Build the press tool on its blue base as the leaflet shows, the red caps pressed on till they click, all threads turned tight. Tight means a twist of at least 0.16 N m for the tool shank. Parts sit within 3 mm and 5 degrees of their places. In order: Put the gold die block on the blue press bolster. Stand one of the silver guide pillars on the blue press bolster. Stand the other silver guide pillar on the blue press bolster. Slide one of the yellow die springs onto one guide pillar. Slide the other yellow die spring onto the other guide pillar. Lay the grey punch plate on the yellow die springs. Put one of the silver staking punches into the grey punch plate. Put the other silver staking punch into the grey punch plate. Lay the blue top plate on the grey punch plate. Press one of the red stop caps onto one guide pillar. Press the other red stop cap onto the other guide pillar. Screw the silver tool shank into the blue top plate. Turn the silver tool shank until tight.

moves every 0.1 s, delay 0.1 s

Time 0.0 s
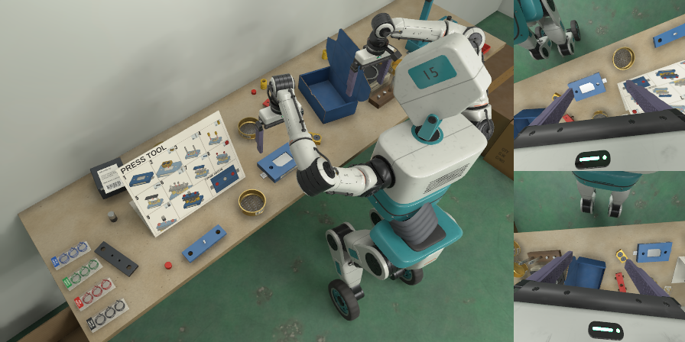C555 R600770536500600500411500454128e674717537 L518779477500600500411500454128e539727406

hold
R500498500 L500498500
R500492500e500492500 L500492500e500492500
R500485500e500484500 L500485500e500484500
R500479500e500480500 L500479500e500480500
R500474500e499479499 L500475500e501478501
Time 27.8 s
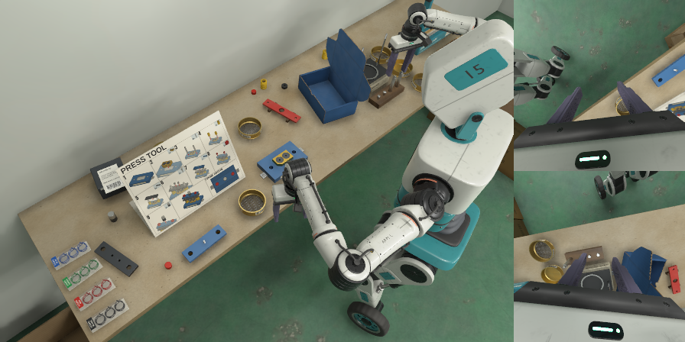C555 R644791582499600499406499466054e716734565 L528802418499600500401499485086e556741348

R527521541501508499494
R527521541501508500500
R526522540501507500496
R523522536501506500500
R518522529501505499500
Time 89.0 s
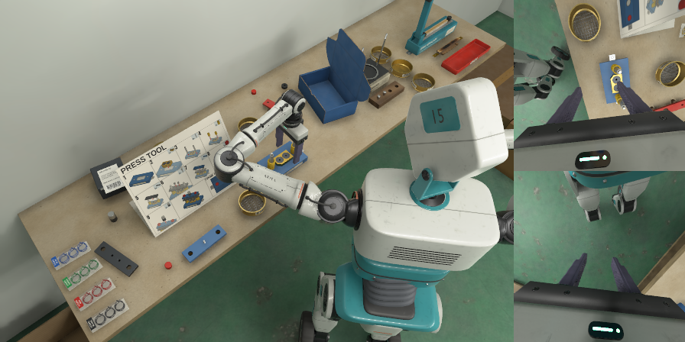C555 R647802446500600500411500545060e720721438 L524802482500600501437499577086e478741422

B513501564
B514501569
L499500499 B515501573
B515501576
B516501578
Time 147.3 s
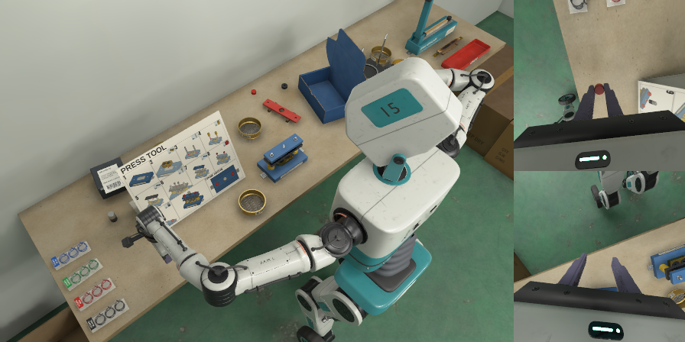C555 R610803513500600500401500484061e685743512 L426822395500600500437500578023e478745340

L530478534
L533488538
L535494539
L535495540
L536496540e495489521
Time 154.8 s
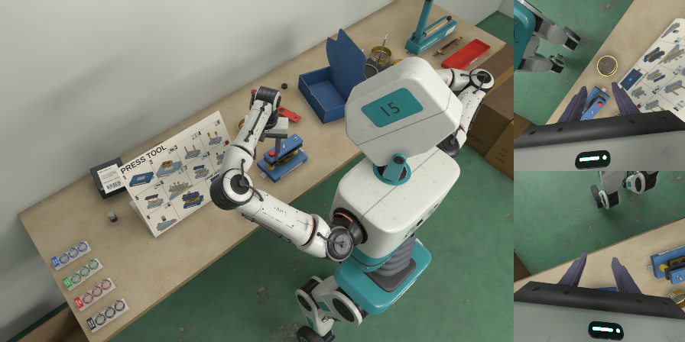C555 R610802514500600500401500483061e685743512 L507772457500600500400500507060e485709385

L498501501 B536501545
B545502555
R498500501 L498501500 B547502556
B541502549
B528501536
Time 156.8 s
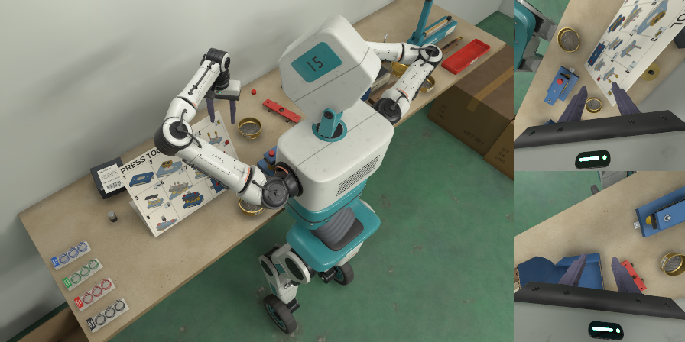C555 R576803549500600499401500488061e651743545 L470772497500600500401500512060e445709426

hold
R489502507501499500500
R477505516502498500500
R468507523502497501500
R463507527503496501497
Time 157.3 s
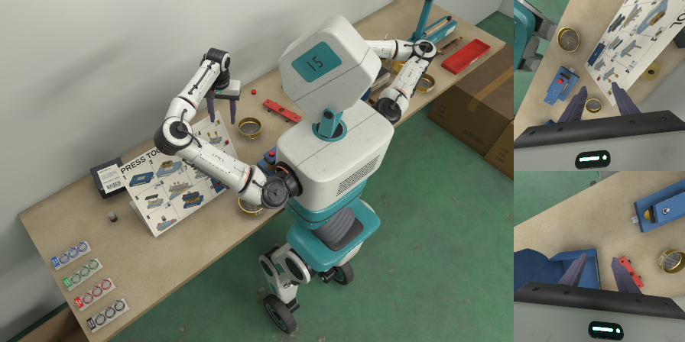C555 R569804554500600501401500485061e646742548 L470772497500600500401500512060e445709426

R460508529503496501500
R458508530503496502500e461492515
R457508530504495502500
R457508530504495502500
R458508530504496501500
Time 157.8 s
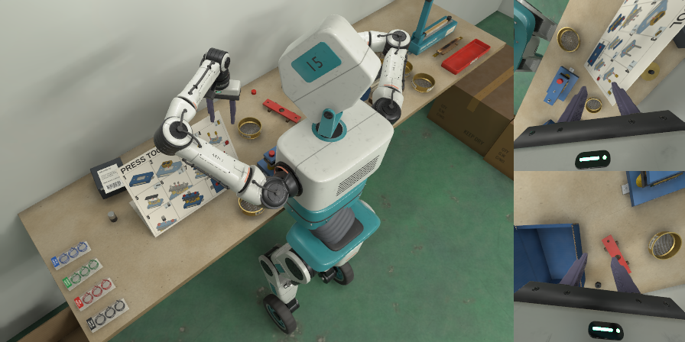C555 R547809570498600506403500477058e625738558 L470772497500600500401500512060e445709426

R458508530504496502500
R457508530504496502500
R457508530504496502500
R458508530504495502497e458502499
R458508530504495502500
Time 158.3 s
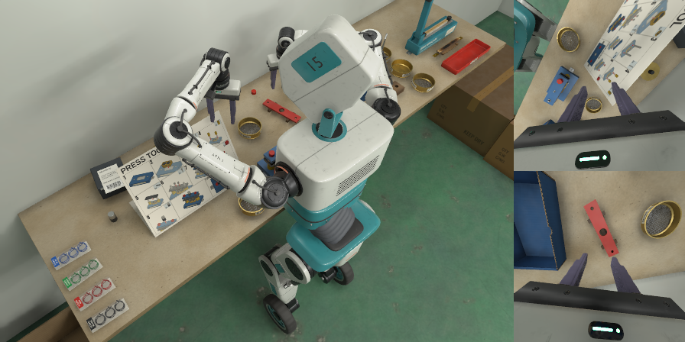C555 R523813587496599511405499469058e601740561 L470772497500600500401500512060e445709426

R458507530504496501500
R458509530505496501500
R461513528505496502500
R466518525504496502500
R477526517503496501500
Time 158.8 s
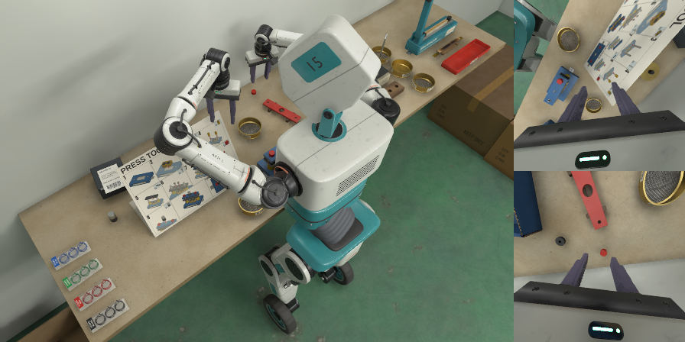C555 R500821603493598516408500461055e569748554 L470772497500600500401500512060e445709426

R490534508503497501500
R498531504
R500523502
R500513501
hold
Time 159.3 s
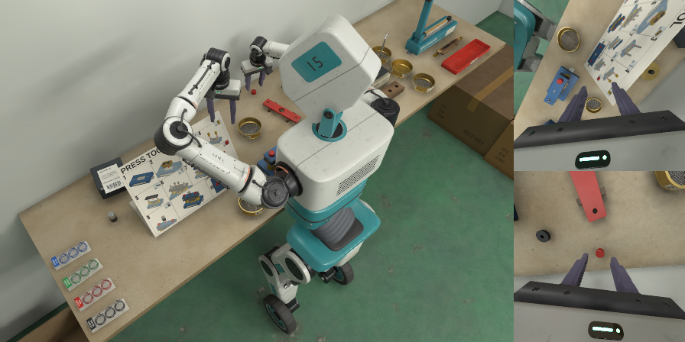C555 R497834605492598518409500459055e564755551 L470772497500600500401500512060e445709426

hold
R500500500
hold
hold
R500509501500500500489
R499517502
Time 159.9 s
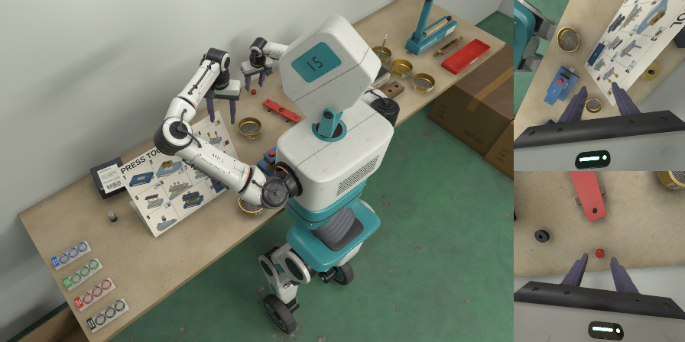C555 R497836606492598519409500459055e563757551 L470772497500600500401500512060e445709426

R498518501
R498514500
R500508500
hold
hold
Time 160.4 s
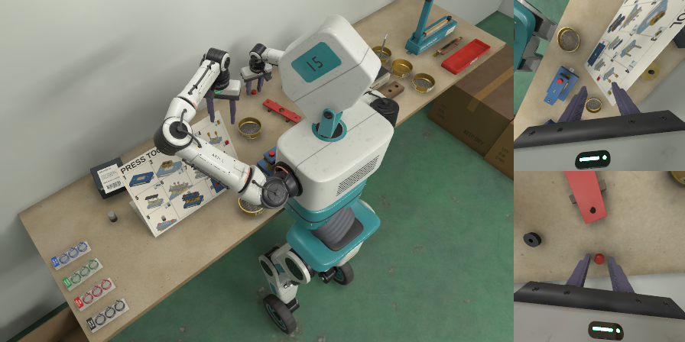C555 R497842606492598519409500459044e560761548 L470772497500600500401500512060e445709426

R500500500500500501460
R500500500500500501460
R500500500500500500477
hold
R500500500
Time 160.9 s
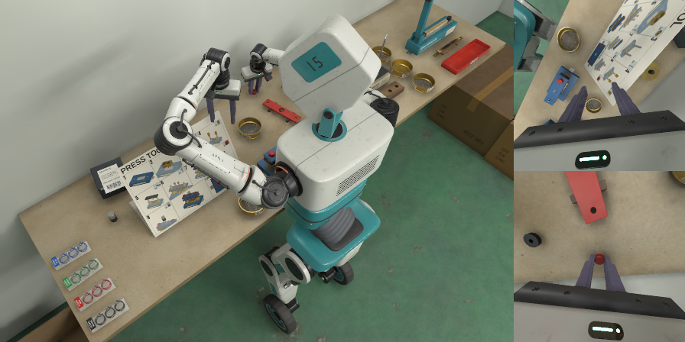C555 R497842606491598519409500459023e561761549 L470772497500600500401500512060e445709426

hold
hold
hold
R499486500
R500471500500501500500
R502458499500503500500
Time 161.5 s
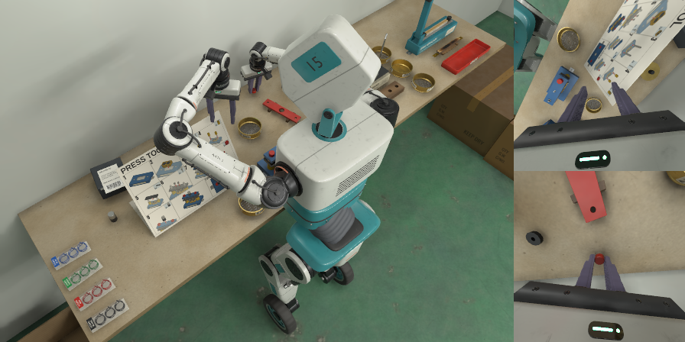C555 R496838606491598519409500459023e562759549 L470772497500600500401500512060e445709426

R502454495500505500500
R507458485500506500500
R513467472499506500500
R518477462499507500500
R521485456499508499500
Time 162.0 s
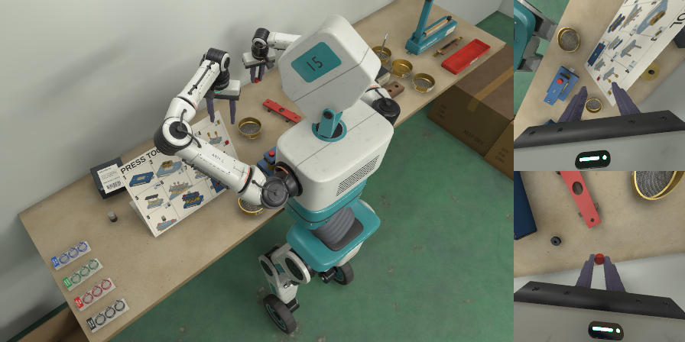C555 R501817597493598521405499468023e573745556 L470772497500600500401500512060e445709426

R522491452499507499500e528482506
R523494451499507499500
R523495451498507499500
R522495451498507499500
R522495451499507499500
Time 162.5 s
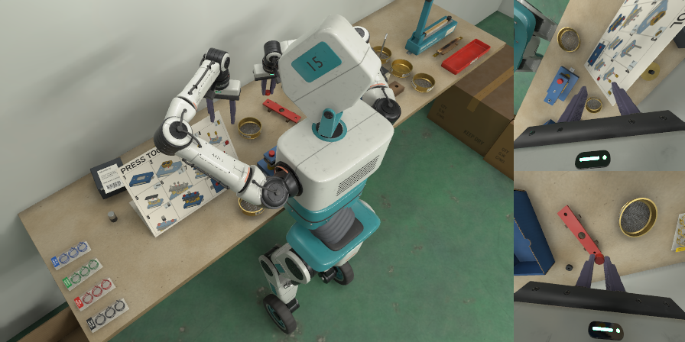C555 R513812571496598522402500482023e589736559 L470772497500600500401500512060e445709426

R522495451499507500500
R522495451499507500500
R522494451499507499500e502489498
R522495451498507499500e499488497
R522495451499507499500
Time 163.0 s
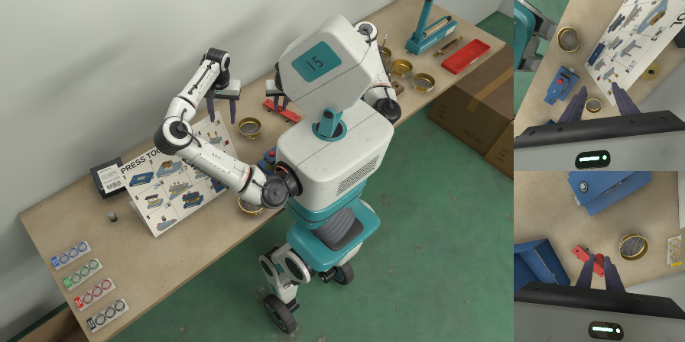C555 R526808542499598522400499496023e594729559 L470772497500600500401500512060e445709426

R522495450499507499500
R522495451499507499500
R520498455499506499500
R517503461499505500500
R511509475499504500500e486498496
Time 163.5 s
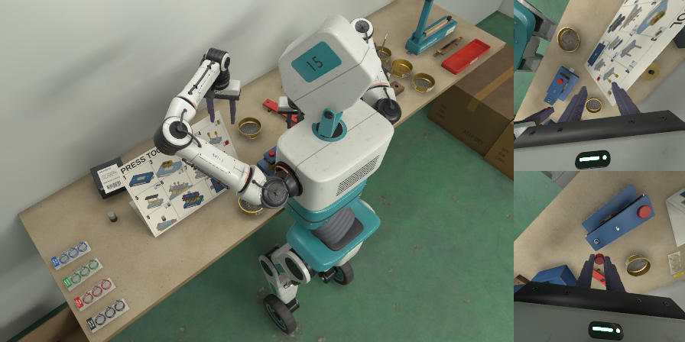C555 R537806519501598522400500507023e588726556 L470772497500600500401500512060e445709426

R504513490e491502498
R500511497
R499506499
hold
R500501500
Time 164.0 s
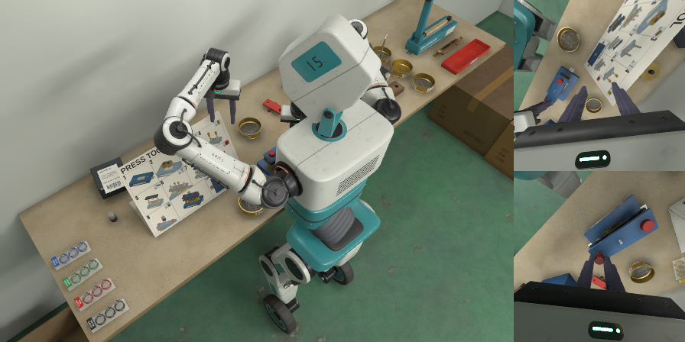C555 R539811514502598521400500510023e584726556 L470772497500600500401500512060e445709426

hold
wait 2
R500502500
R501504500499500499500
R501504500
R500504500
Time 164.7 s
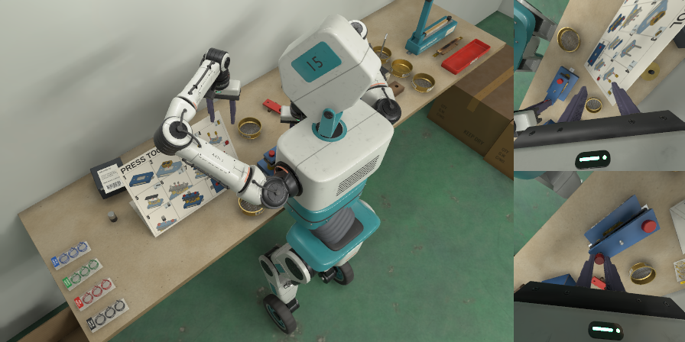C555 R539812514503598520400501510023e584727556 L470772497500600500401500512060e445709426

R500505500
R500505500
R500505500
R500505500
R500505500
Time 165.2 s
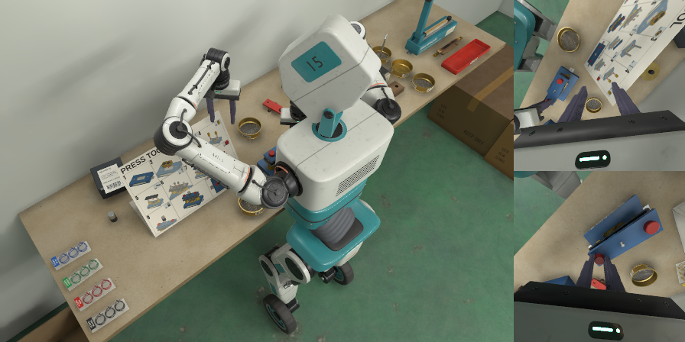C555 R539815514503598520400501510023e583729556 L470772497500600500401500512060e445709426

R500505500
R501507500
R501509500
hold
hold
R501504500
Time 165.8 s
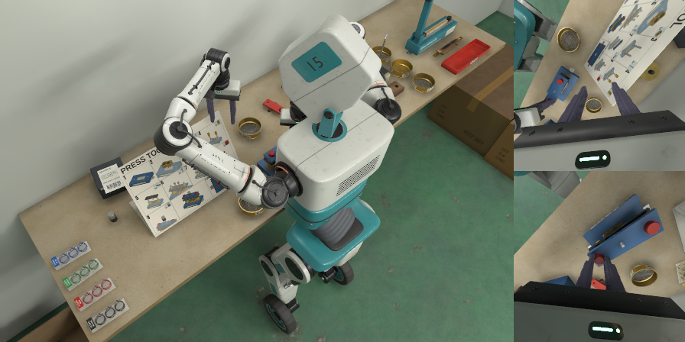C555 R539816514502598521400500510023e583729556 L471772497500600500401500512060e445709426

R501501500499500500511
R501500500
hold
hold
hold
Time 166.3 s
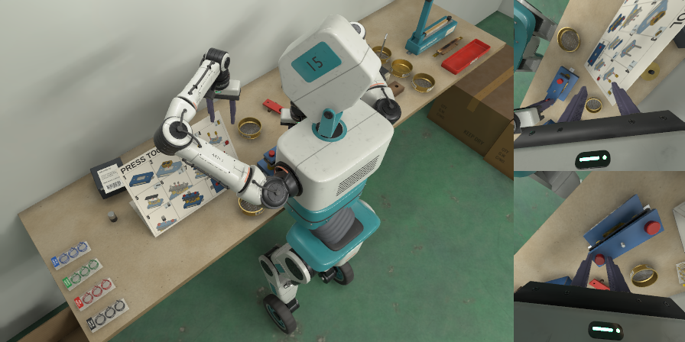C555 R539816514502598520400500510034e583729556 L470772497500600500401500512060e445709426

hold
R502488503 L488500493500497500500
R506477507499500500506 L475499486500493500500
R517480516497500500500 L464498479500490500500
R529488527495500500506 L458498476500488500500e491508469
R535492534495500501500 L456498475500488500500e493508469
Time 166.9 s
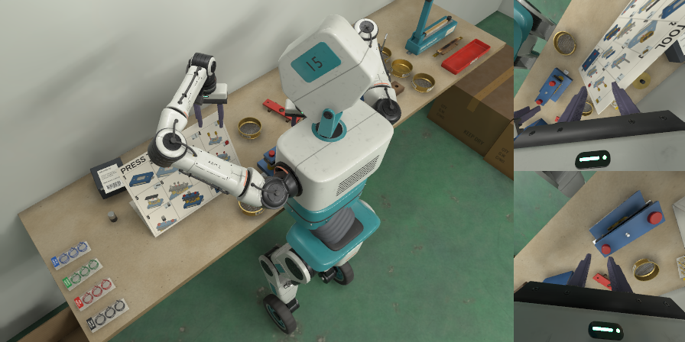C555 R544808519502599517400500510046e593727558 L458772490500600500400500500060e442711419

R537494535495500501506 L455498474500488501500e494510472
R537494534494500500500 L454498473499487501500e495510475
R536494534494500499505 L454498474499487500500e496510478
R536494535495500499500 L454498474500487500500e498509480
R534495533496500500503 L453498474500487501500
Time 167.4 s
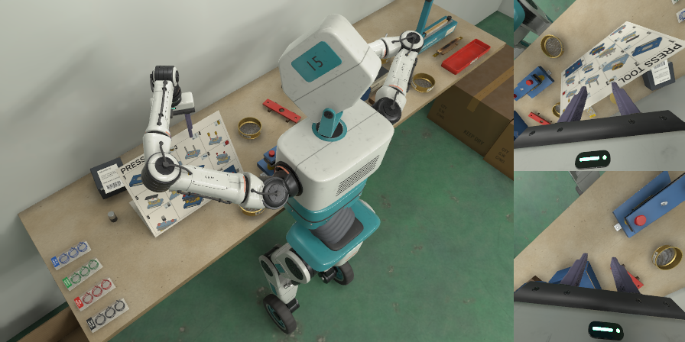C555 R567804540500600504400500509057e640738551 L430771474501600501404501473060e438718400

R528495527496500500500 L454497474499488501500
R521496521497500499500 L454498474499488501500
R512498512 L453499474499487501500
R504500504 L454498474500487501497e499502496
L454498474500487501500e500499499
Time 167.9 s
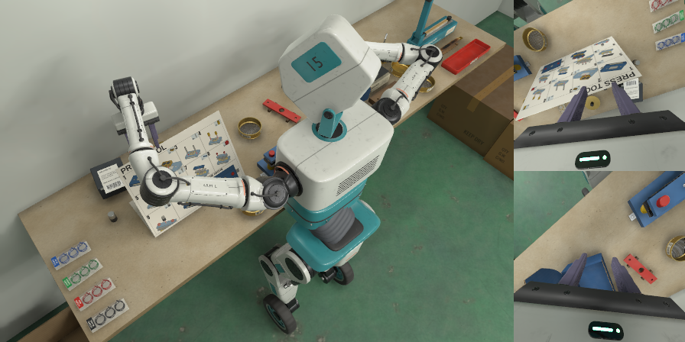C555 R576802549500600500400500509060e651743545 L405769460501600500413501450060e438722395

L454498474500487501500e499500503
L454498474499488501500e498500510
L453499475499487501500e498499516
L455505476500486501500e497500519
L457513477500485501500
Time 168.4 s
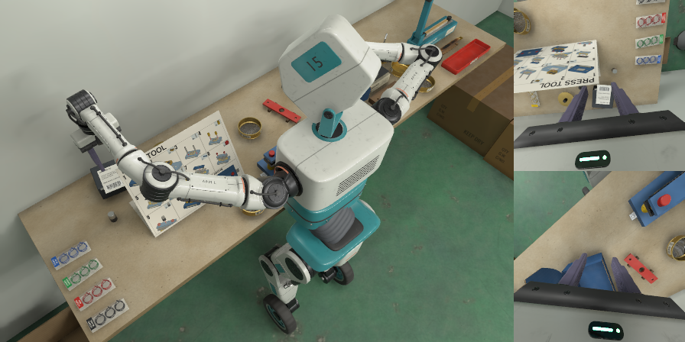C555 R576802549500600500400500509060e651743545 L382769446501600501427501432057e437722399

L464526481499485501500
L473539487499487502500
L484548493499489502500
L493552498500490501500
L497552501500491501500
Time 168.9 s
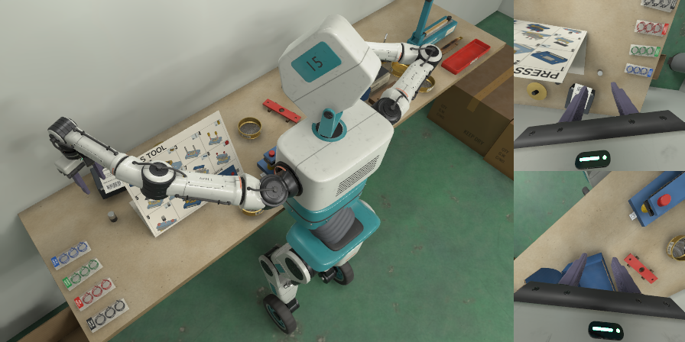C555 R576802549500600500400500509060e651743545 L367788438500600500446500416057e434730406

L499552501500491501500e497517490
L500553500501491500500e498516493
L500552500501491500500
L500548500500493500500
L500542501500495500500
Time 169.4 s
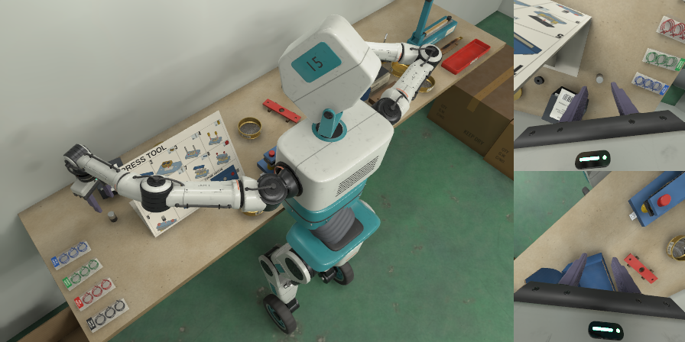C555 R576802549500600500400500509060e651743545 L367818438500600500461500408057e432740402

L500531501501497501500
L500520500
L499510499
L499503500500500500500
hold
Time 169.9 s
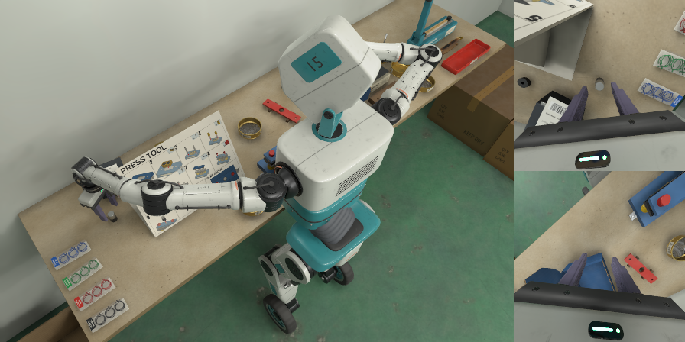C555 R576802549500600500400500509060e651743545 L367830438500600500465500406057e431747403

hold
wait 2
L501508499500500500490
L501516498
L501521499
L500521500
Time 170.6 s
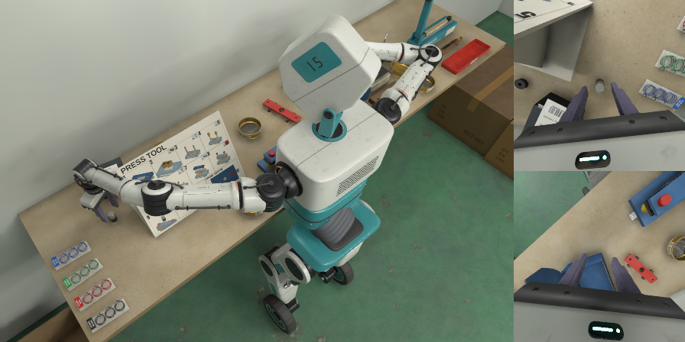C555 R576802549500600500400500509060e651743545 L367834438500600500465500406057e431748403

L499519500
L500515500e499504506
L500508500
hold
hold
